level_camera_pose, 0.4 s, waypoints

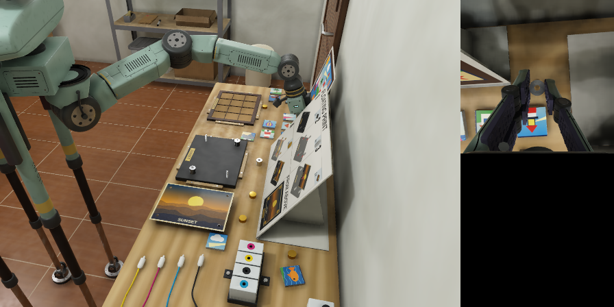R 276 701 1027, 34 94 -8, -27 1 -96, 19. Base. Camera 757, 1 62 78, 100 -1 0
R569675507534594492473501404019 B500500500

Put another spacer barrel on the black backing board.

R560663509532594488467500406010
